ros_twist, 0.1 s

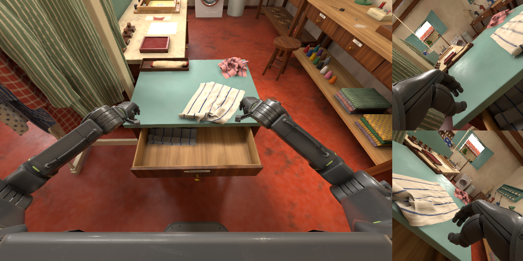R 569 -200 891, 26 0 -97, 97 0 26, 21, tips 12 23 104, 20 56 105, 5 57 105, -8 34 55, -18 33 50. L 560 260 874, 26 0 -97, -97 0 -26, 17, tips 13 -24 104, 20 -55 105, 5 -55 105, -9 -34 55, -18 -33 50. Base. Head 0 54. Camera 125 1 1380, 58 0 -81, 0 -100 0

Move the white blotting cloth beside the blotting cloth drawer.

right_twist: {linear: {x: 0.028, y: 0.007, z: -0.012}, angular: {x: 0.00, y: 0.01, z: -0.05}}
right_gripper: {position: 0.014}
right_thumb: {thumb_x: 0.000, thumb_y: 0.017, thumb_z: 0.000}
right_index: {index_x: 0.000, index_y: -0.015, index_z: 0.000}
right_middle: {middle_x: 0.000, middle_y: -0.015, middle_z: 0.000}
right_ring: {ring_x: 0.000, ring_y: 0.000, ring_z: 0.000}
right_little: {little_x: 0.000, little_y: 0.000, little_z: 0.000}
left_twist: {linear: {x: 0.077, y: -0.133, z: -0.003}, angular: {x: 0.00, y: -0.01, z: -0.04}}
left_gripper: {position: 0.011}
left_thumb: {thumb_x: 0.001, thumb_y: -0.020, thumb_z: 0.000}
left_index: {index_x: 0.000, index_y: 0.015, index_z: 0.000}
left_middle: {middle_x: 0.000, middle_y: 0.015, middle_z: 0.000}
left_ring: {ring_x: 0.000, ring_y: 0.000, ring_z: 0.000}
left_little: {little_x: 0.000, little_y: 0.000, little_z: 0.000}
cmd_vel: {linear: {x: 0.000, y: 0.000}, angular: {z: 0.00}}
head: {pan: 0.00, tilt: 0.00}
